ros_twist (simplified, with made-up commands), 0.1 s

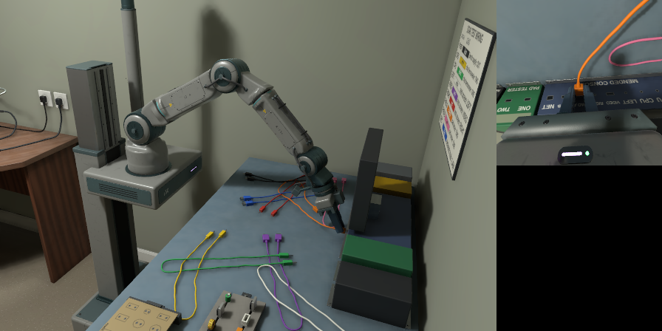R 766 -51 53, 47 0 -88, -1 100 -1, 16. Base. Camera 838 -1073 710, -31 85 -43, 93 36 3

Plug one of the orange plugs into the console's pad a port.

twist: {linear: {x: 0.033, y: -0.001, z: 0.003}, angular: {x: 0.02, y: -0.03, z: 0.00}}
gripper: {position: 0.000}
cmd_vel: {linear: {x: 0.000, y: 0.000}, angular: {z: 0.00}}
